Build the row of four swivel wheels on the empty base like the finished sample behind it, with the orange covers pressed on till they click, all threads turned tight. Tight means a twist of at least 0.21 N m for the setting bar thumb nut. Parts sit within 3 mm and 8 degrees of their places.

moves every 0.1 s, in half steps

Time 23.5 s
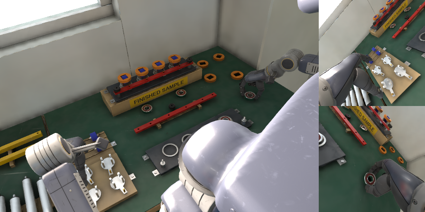C542 R585682464500600500424500565039t515521624i524576625m506575625r491540562l479539556e666624400 L432649361500600500524500403096t515512623i523394624m506394625r490460566l479461560e466641279

R491452490r499500497l500500498
R467446468m499489497l500501498
R438452444r500501497l500501498
R417470425e476504534
R409486418r500501498l500501498e463516541
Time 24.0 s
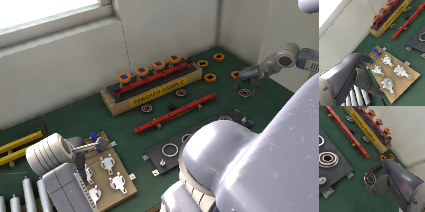C542 R573671453500600500424500565039t515521624i524575626m506574625r490541558l479540553e664622404 L432649361500600500524500403096t515512623i523394624m506394625r490460566l479461560e466641279

R406496415e449530545
R406496415e434536550
R406496415m500490497r500502499l500501499e420536553
R408496416e406536554
R411496419e397532551
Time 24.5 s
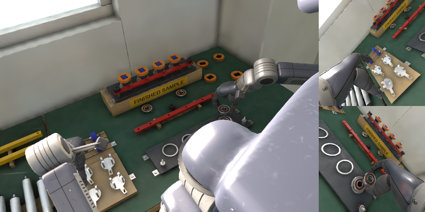C542 R547670430500600500424500565039t515521624i524575626m506574625r490543556l478542551e645631418 L432649361500600500524500403096t515512623i523394624m506394625r490460566l479461560e466641279

R417498425e394528541
R437502442e415520525
R459508461e444516513
R482512480e473510503
R498512493
